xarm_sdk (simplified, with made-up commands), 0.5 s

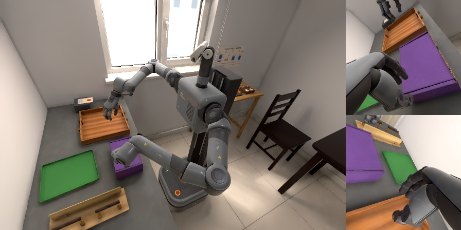R 534 -248 174, 10 -3 -99, 75 65 6, 39, tips 17 19 124, 26 74 125, 6 75 125, -13 40 67. L 541 116 142, 0 0 -100, -27 96 0, 33, tips 17 -23 123, 26 -72 125, 6 -71 124, -13 -40 66. Base. Camera 571 632 860, -39 -68 -62, -90 43 9
right.set_servo_cartesian([534.0, -248.1, 174.0, 176.8, 5.0, 130.7])
right.set_gripper_position(346)
right.move_thumb(16.7, 19.0, 123.8)
right.move_index(26.0, 74.5, 124.9)
right.move_middle(5.6, 74.7, 124.7)
right.move_ring(-13.1, 40.4, 67.1)
left.set_servo_cartesian([540.8, 115.7, 141.5, -179.8, -0.1, -164.3])
left.set_gripper_position(288)
left.move_thumb(16.8, -22.6, 123.2)
left.move_index(25.8, -72.1, 124.8)
left.move_middle(5.6, -71.2, 124.2)
left.move_ring(-13.1, -40.3, 66.2)
base.move(0.0, 0.0, 0.0)

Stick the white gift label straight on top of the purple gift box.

right.set_servo_cartesian([568.5, -365.7, 167.8, 166.5, 9.7, 120.3])
right.set_gripper_position(358)
right.move_thumb(16.8, 18.1, 124.1)
right.move_index(26.0, 75.2, 125.2)
right.move_middle(5.6, 75.4, 124.8)
right.move_ring(-13.1, 41.0, 66.7)
left.set_servo_cartesian([543.7, 117.4, 142.1, -179.5, 0.4, -165.0])
left.set_gripper_position(313)
left.move_thumb(17.0, -20.7, 124.0)
left.move_index(25.8, -72.5, 124.6)
left.move_middle(5.6, -73.0, 124.9)
left.move_ring(-13.1, -40.2, 66.4)
